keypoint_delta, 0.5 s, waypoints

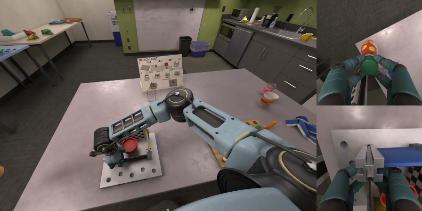R -199 600 211, -1 100 2, -17 -2 99, 0, tips 19 -8 130, 19 7 130, -19 8 130, -19 -7 131. L -610 280 109, 0 100 0, 28 0 96, 16, tips 19 16 130, 19 -16 130, -19 -13 130, -19 12 130. Base. Camera 1425, 0 71 71, 100 0 0

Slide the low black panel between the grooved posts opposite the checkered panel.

R500495500502501495500500505t500497500i500504500m500503500r500497500 L501498500495500485504500514t499475487i507536476m507528483r507471483 B500500500
